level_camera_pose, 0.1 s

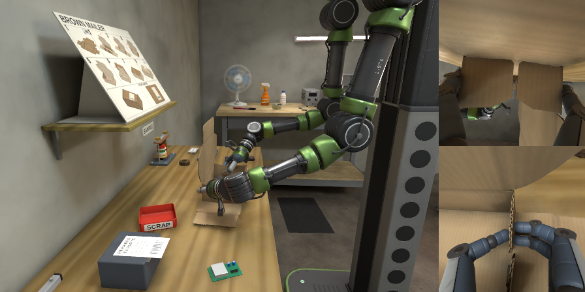R 11 469 1155, -65 76 -1, 1 3 100, 4, tips 0 -11 130, 12 11 131, -12 9 129. L 8 457 942, 10 50 86, -99 0 12, 126, tips 0 87 137, 12 -79 143, -12 -84 139. Base. Camera 498, 0 28 96, 100 1 0
R503617539435576499501503600004t500500500i500500500m500500500 L502614485510550586401500512126t500500500i500500500m500500500 B500500500

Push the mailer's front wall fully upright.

R503615539437578498501503600018t500492500i500507500m500508500 L502614485510550586401500511126t500489505i500515505m500504502
